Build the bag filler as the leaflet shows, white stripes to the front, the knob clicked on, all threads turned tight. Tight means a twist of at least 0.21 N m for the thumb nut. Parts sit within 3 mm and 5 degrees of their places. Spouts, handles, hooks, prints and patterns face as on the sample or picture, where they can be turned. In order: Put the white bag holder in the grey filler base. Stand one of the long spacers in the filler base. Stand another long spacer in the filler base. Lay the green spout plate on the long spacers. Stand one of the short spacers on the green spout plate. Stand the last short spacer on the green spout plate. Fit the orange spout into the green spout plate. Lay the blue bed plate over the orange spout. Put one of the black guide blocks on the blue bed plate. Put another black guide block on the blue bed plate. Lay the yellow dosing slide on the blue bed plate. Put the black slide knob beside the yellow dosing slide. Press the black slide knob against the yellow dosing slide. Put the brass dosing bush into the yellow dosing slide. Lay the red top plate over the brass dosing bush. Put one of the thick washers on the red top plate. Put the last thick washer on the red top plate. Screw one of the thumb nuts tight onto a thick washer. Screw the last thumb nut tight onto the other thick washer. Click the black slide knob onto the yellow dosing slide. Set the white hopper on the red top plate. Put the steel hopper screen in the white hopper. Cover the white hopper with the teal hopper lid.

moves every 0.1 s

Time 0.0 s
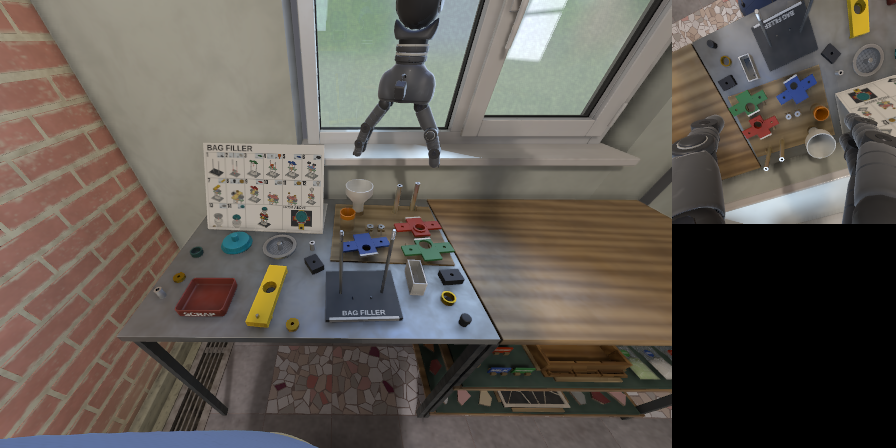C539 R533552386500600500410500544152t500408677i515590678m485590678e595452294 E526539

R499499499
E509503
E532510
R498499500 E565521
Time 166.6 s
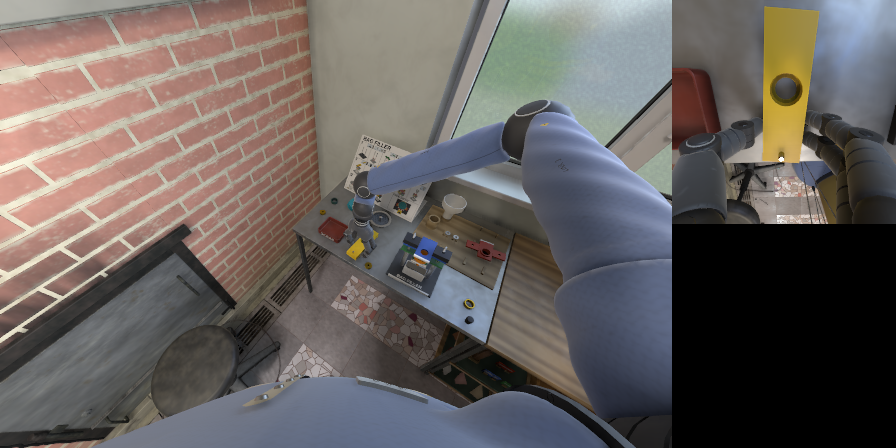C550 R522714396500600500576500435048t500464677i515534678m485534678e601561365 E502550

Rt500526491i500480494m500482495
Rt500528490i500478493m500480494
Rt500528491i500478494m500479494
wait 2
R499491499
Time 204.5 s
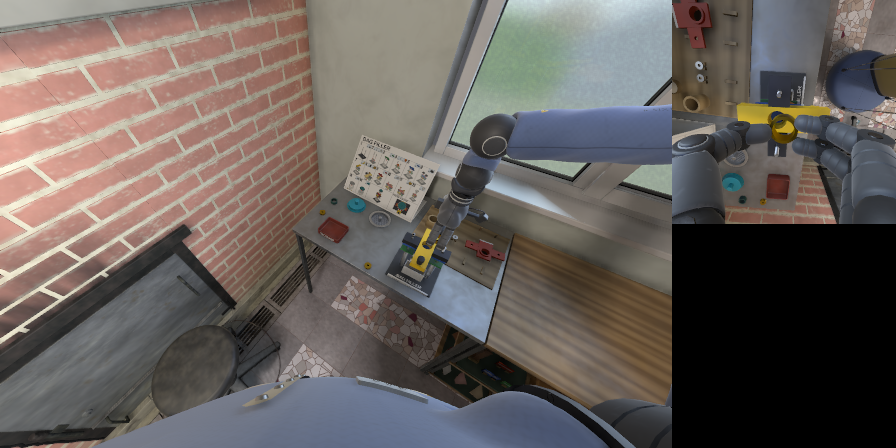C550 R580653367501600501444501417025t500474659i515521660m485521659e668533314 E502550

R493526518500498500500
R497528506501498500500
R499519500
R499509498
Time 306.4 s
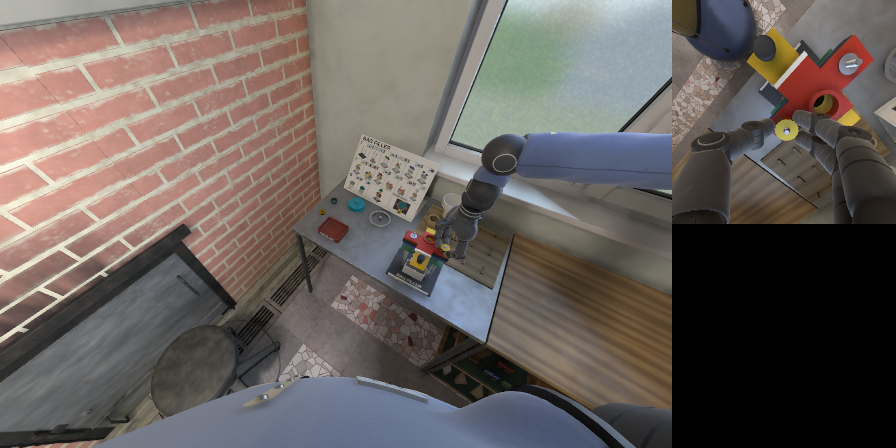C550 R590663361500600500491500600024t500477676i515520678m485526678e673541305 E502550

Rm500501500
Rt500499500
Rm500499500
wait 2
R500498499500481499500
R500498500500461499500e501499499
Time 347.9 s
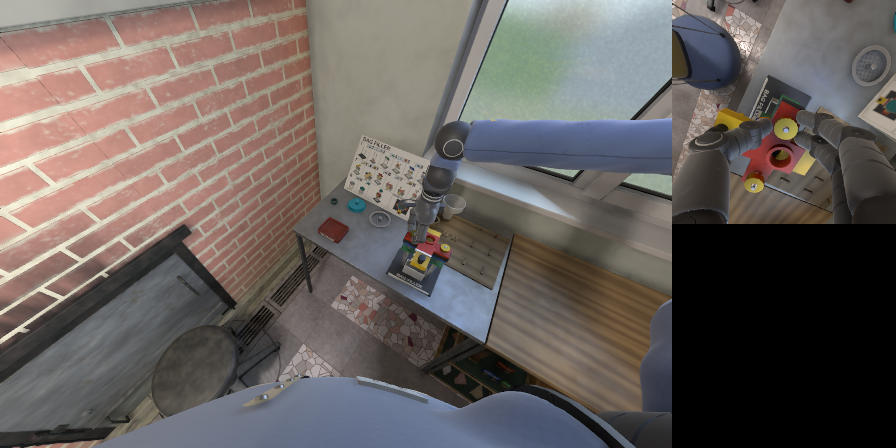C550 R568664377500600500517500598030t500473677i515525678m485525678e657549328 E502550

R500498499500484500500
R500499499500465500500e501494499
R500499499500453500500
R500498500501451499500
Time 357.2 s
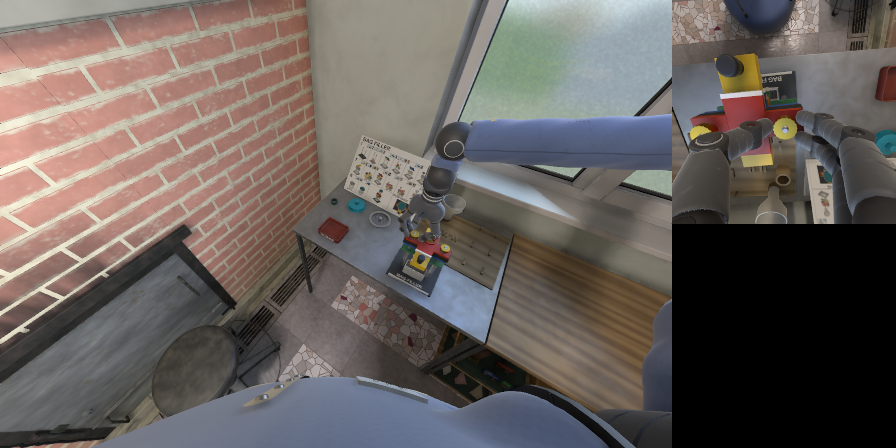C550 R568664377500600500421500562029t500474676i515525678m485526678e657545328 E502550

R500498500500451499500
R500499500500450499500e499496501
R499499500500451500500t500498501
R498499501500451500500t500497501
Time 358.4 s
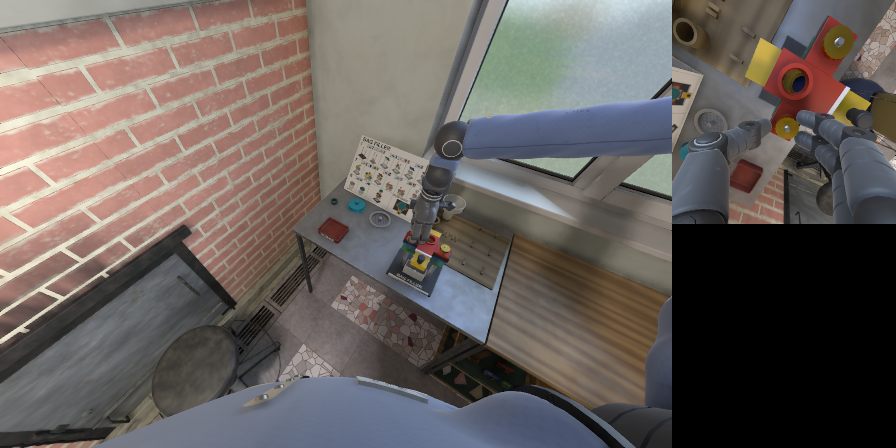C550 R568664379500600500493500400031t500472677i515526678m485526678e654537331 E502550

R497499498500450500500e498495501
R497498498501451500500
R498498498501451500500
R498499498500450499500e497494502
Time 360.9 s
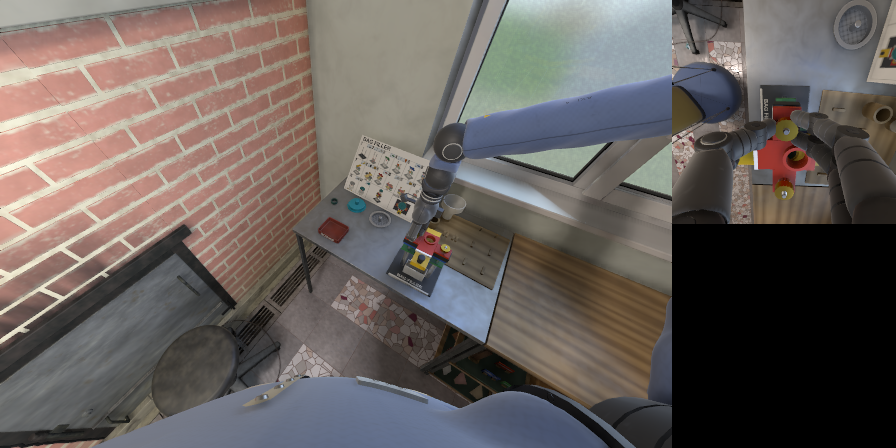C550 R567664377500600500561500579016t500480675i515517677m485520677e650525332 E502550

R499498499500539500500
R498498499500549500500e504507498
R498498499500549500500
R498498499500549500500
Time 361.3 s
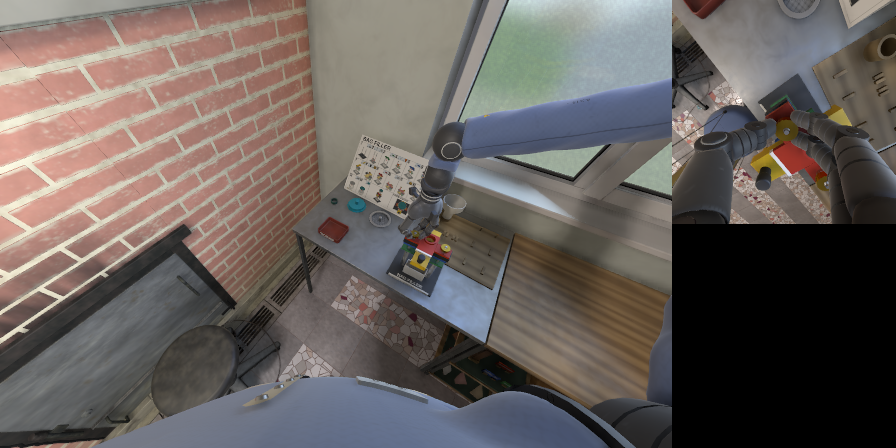C550 R567664377501600500598499522016t500480675i515517677m485520677e651528332 E502550

R498498499500550501500
R498498499500551501500e505509497
R498498499500551501500
R498498499500551500500
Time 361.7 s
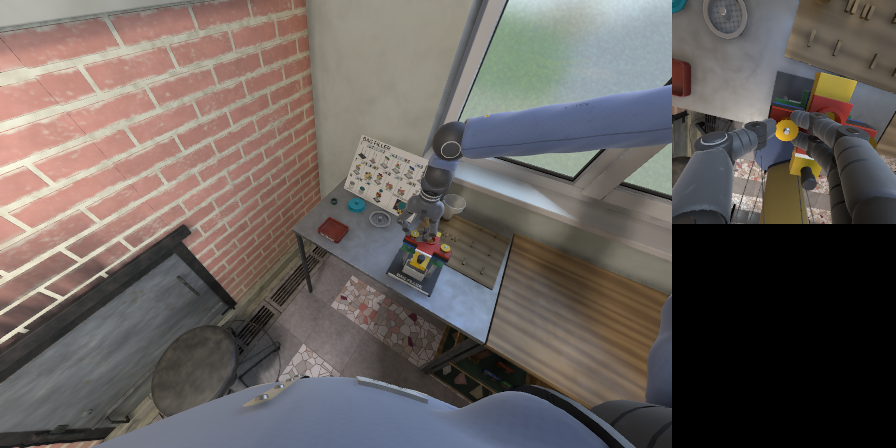C550 R567664378500600500587500451016t500480675i515517677m485520677e652532332 E502550

R498498499500550500500e504509498
R498498499501551501500
R498498499501551501500
R498498499501552501500e506509495
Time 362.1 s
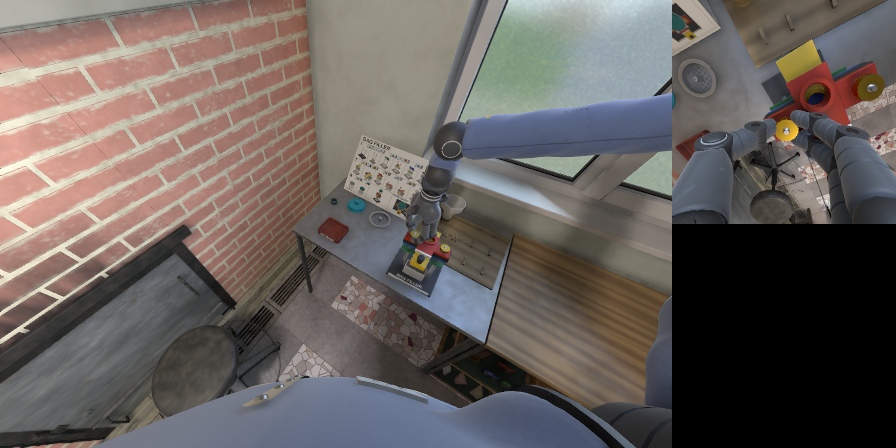C550 R568664378500600500531500405016t500480675i515517677m485520677e653536331 E502550

R498498499501551500500
R498498499501551500500
R498498500501550500500e504509497
R498498500501549500500
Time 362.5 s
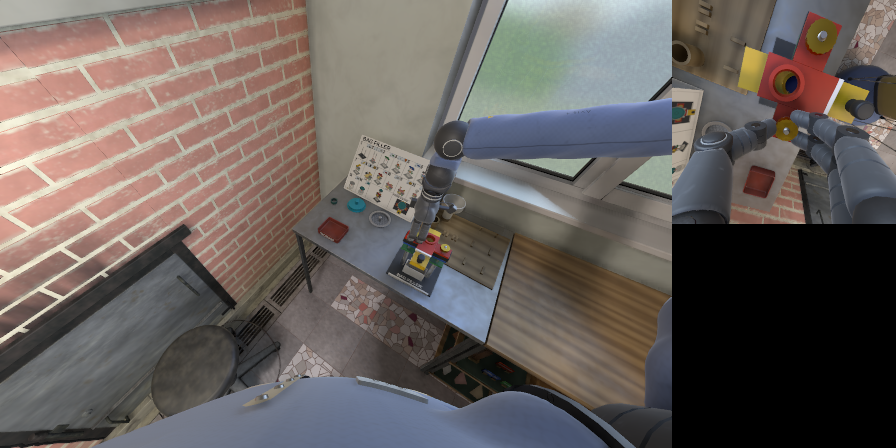C550 R568664378500600500460500408016t500480675i515517677m485520677e654538330 E502550

R498498500501548500500e504507497
R498498500501549500500
R498498500501547500500e505506496
R498498500501542500500
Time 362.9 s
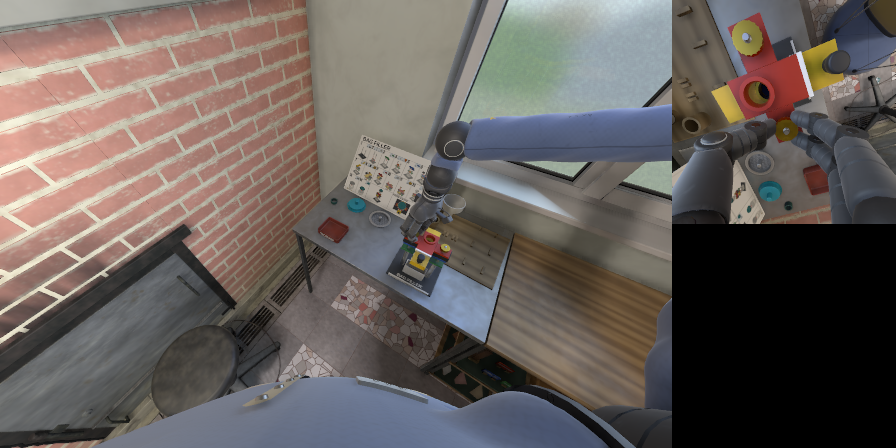C550 R569664378500600500411500454016t500480675i515517677m485520677e656541329 E502550

R498498500501537500500
R498498500500537500500e501504499
R498498501500536500500e497495502
R498498501500536499500e498488502
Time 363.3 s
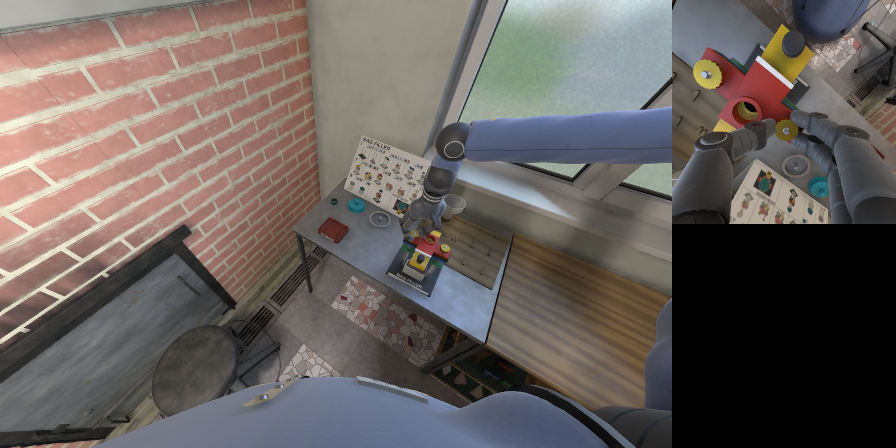C550 R569665378500600500400500506016t500480675i515517677m485520677e656542329 E502550

R498498501501536499500
R498498501500536500500e501501499
R498498501500530500500
R499498501500517500500
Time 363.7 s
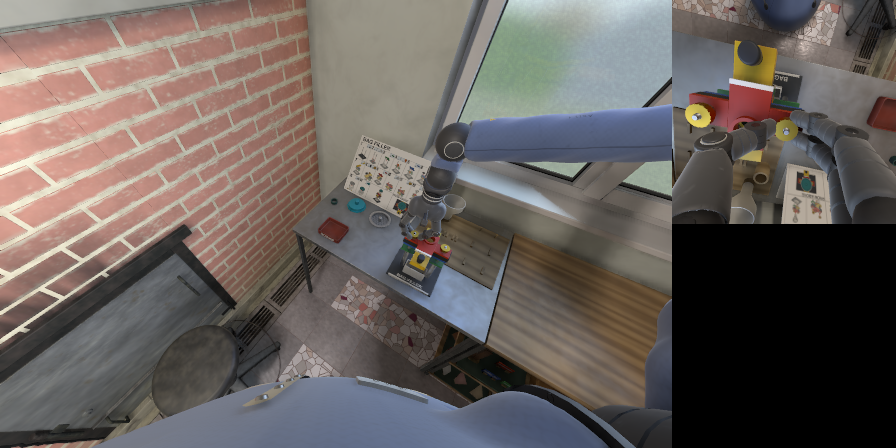C550 R568664377500600500412500548016t500480675i515517677m485520677e656540329 E502550

hold
hold
hold
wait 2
R499498501500516499500
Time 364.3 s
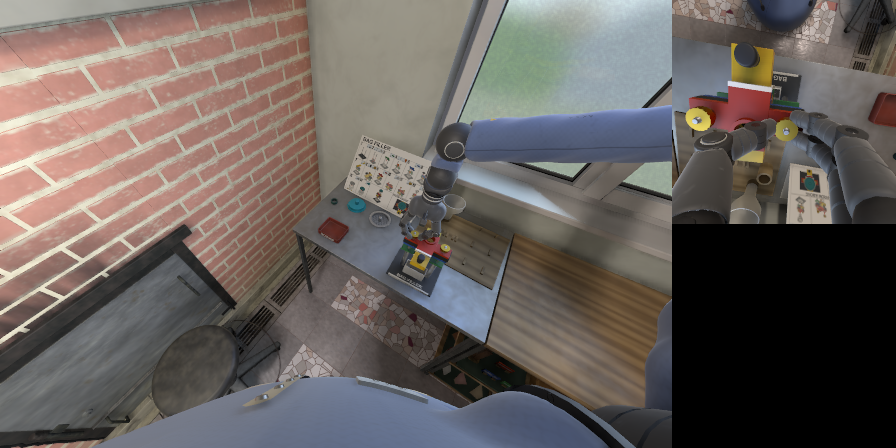C550 R569664377500600500413500549016t500480675i515517677m485520677e656541329 E502550

R499498501500529500500
R499498501500523500500
hold
R500498501500503499500
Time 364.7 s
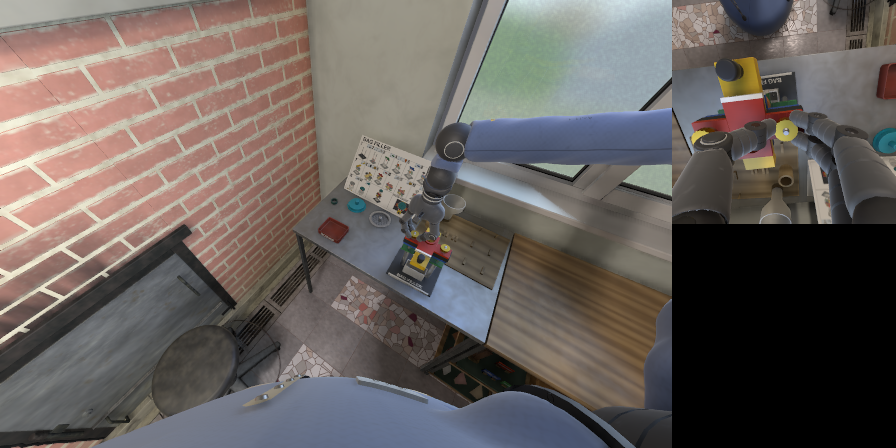C550 R568664377500600500430500571015t500480675i515516677m485520677e657542329 E502550

hold
hold
hold
hold
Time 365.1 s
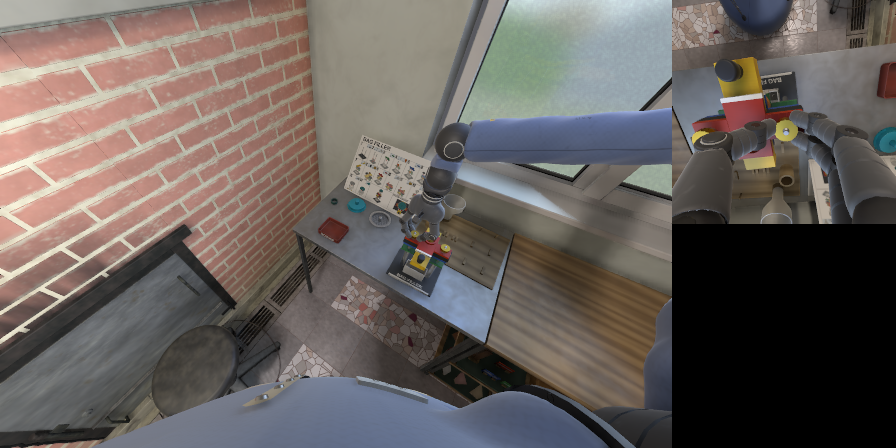C550 R568664377500600500430500571015t500480675i515516677m485520677e657542329 E502550

hold
R500498501500516500500e501498499
R499498501500529500500
R500498501500524500500
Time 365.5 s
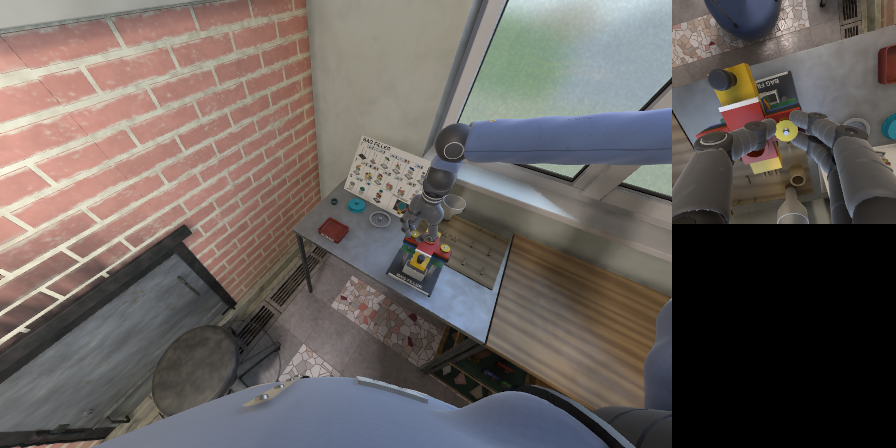C550 R568665377500600500445500584015t500480675i515516677m485520677e657543329 E502550

Rt500537480m500468485
hold
R500498500
hold
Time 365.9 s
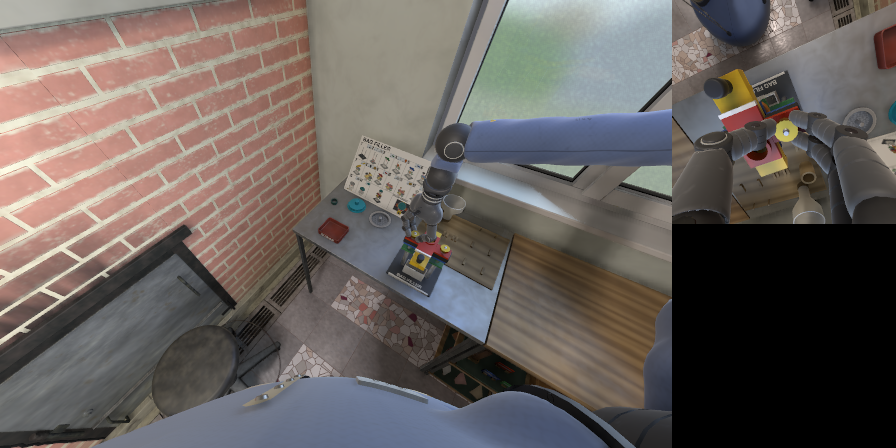C550 R568665377500600500452500588015t500480675i515515677m485520677e657543329 E502550

hold
hold
hold
hold
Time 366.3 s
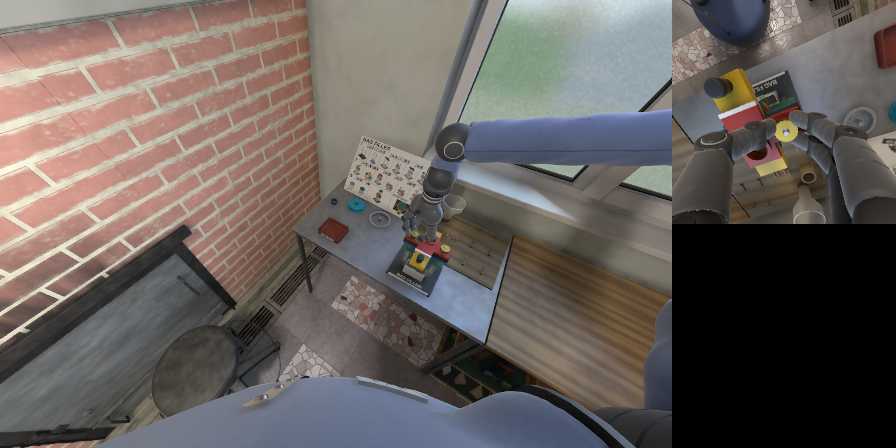C550 R568665377500600500453500588015t500480675i515516677m485520677e657543329 E502550

R499498499500516500500
R498498498500529500500
R499498498500523500500
R499498499500510500500i500475488m500465484
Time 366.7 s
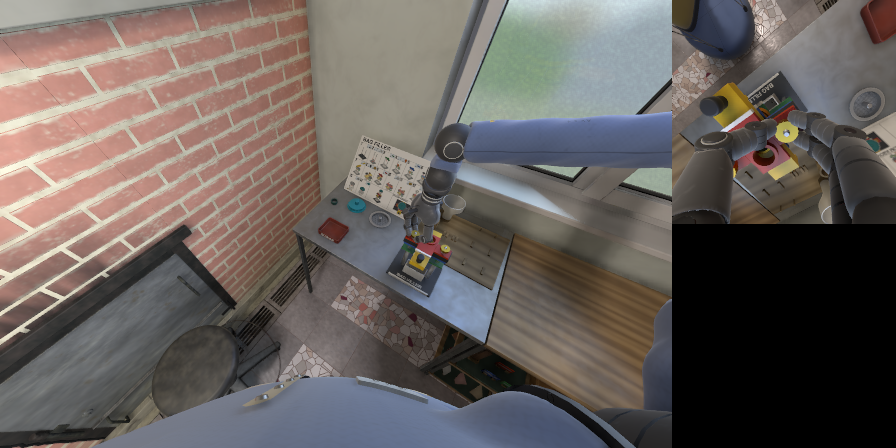C550 R568665377500600500477500597015t500481675i515514676m485522678e657545328 E502550

hold
Ri500480490m500463483
Rt500528486i500486493m500471488
Rt500510496i500495498m500490497
Rt500499500i500501500m500501500
Rt500498500i500502500m500502500
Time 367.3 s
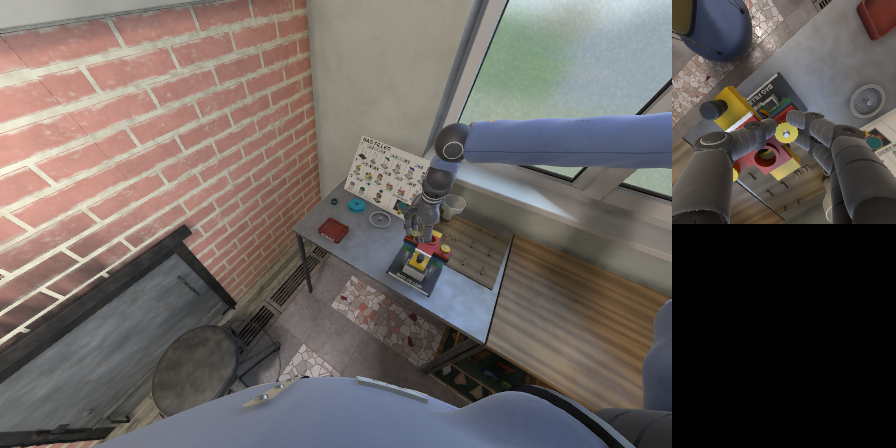C550 R568665377500600501479499598017t500479676i515513676m485524678e657545329 E502550

Rt500497500i500503500m500503500
Rt500497500i500504500m500503500
Rt500494500i500511501m500503500
Rt500496501i500514502m500503500
Ri500514502
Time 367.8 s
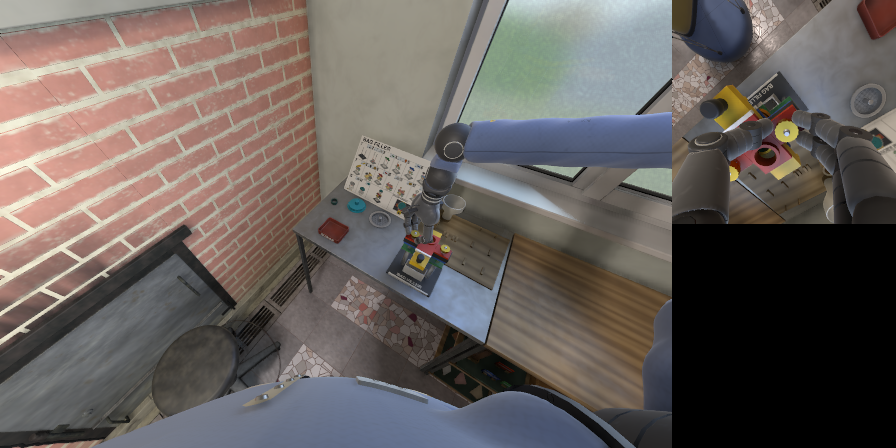C550 R568665377500600500479500598029t500473676i515522677m485528678e657545328 E502550

Rt500499501i500508502
Ri500501501
Ri500498500m500498500
Rt500502499m500497499
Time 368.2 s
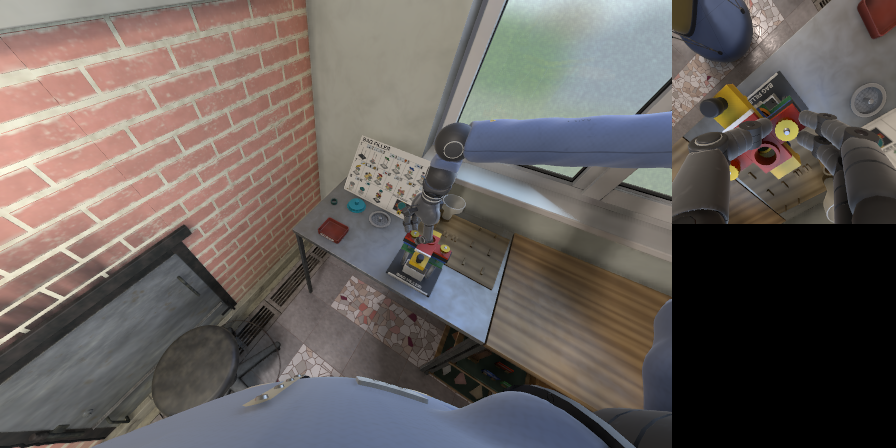C550 R568665377500600500479500598033t500473677i515529678m485529678e657545328 E502550

Rt500499500i500498500m500498500
hold
hold
R499493499e500491499
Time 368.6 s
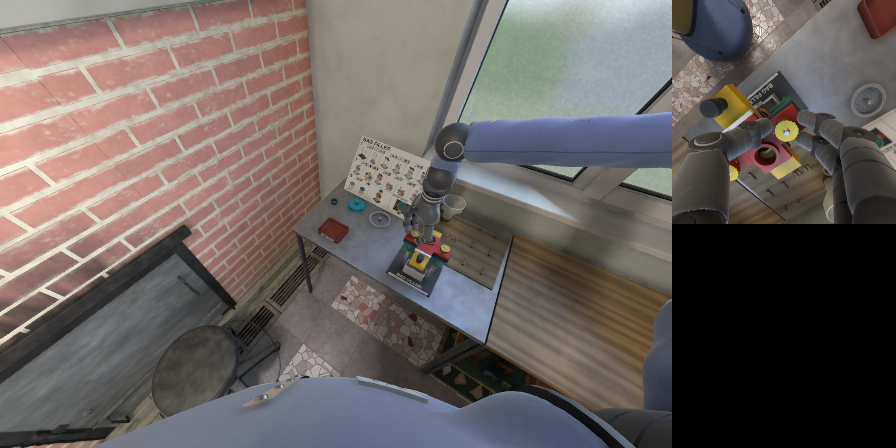C550 R568664377500600500479500598032t500473676i515526678m485527678e657544328 E502550

R499485498e499483499
R499474498500496500500t500506498i500495498m500495498e501476496
R499468495500489500500t500513496i500490497m500490497e501467494
R499469485500479499500t500502500i500498500m500498500e502469492
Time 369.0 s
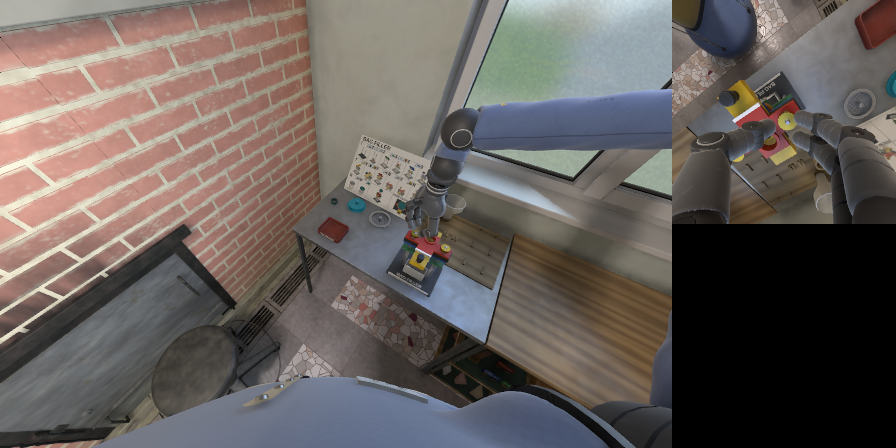C550 R568654376500600501469499595018t500480674i515520676m485521676e656533327 E502550

R500474473500472499500t500505499i500495499m500496499e507479487
R500490461499470500500t500493503i500505502m500504502e512494484
R501505456499472500500i500504501
R501514459499475500500
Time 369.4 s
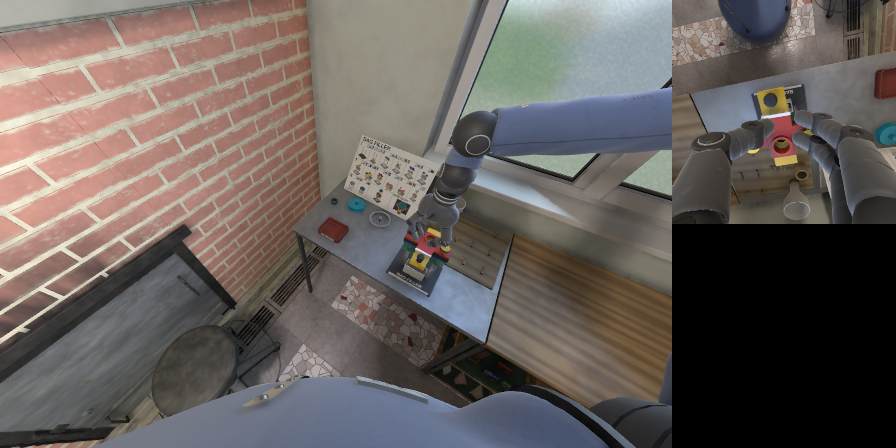C550 R569651360500600501432499573026t500475677i515523678m485523678e661528322 E502550

R500516468499480500500
R499514480500486500500m500501500
R498511489500491499500
R499506495500495499500
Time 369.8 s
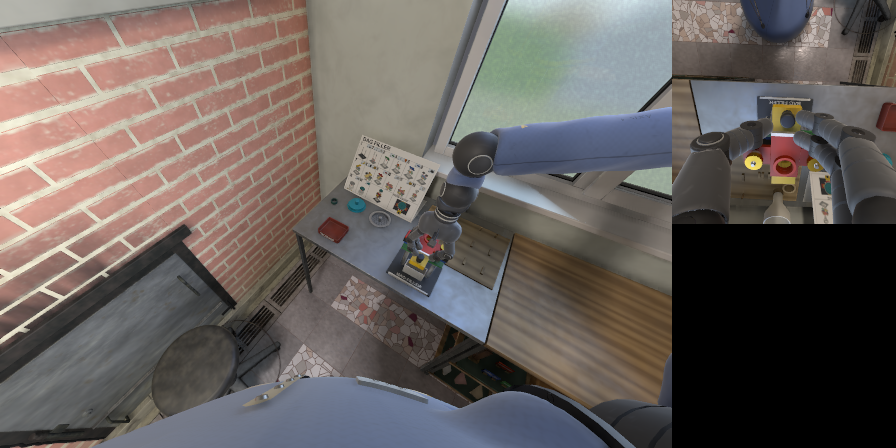C550 R569657353500600500419500559028t500474677i515524678m485524678e662533320 E502550

hold
R499498499
hold
hold
hold
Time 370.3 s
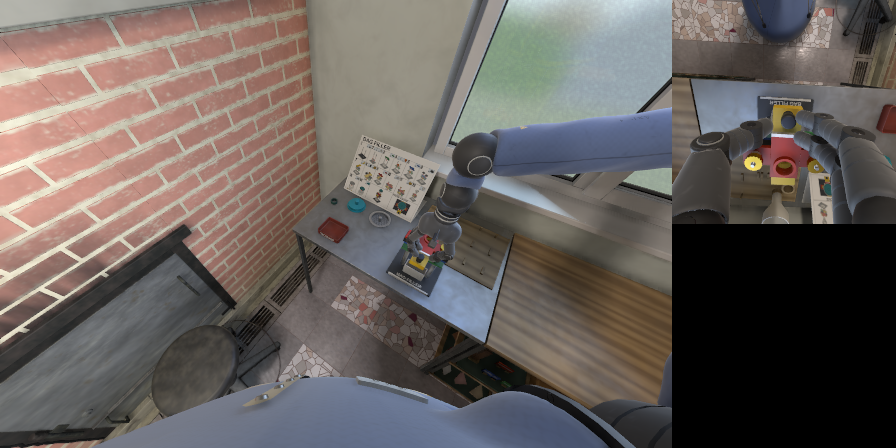C550 R569657353500600500419500559028t500474677i515524678m485524678e662533320 E502550

hold
R498503500499500500500
R498508500t500501499
R499511500t500504499i500498500m500498500e500506501
